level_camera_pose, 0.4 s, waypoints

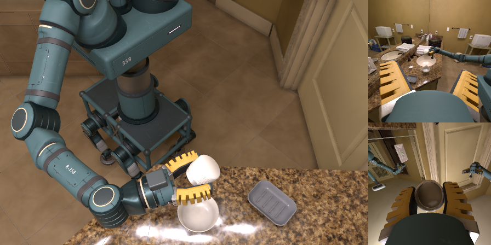R 45 627 303, 94 -13 30, -31 0 95, 49. L 308 421 739, -55 7 -83, -83 11 55, 87. Camera 890, 1 82 57, 100 -2 0
R511657326594487530469500595049 L577605435445507417417511555087

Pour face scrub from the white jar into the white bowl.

R511642326594488531469500595040
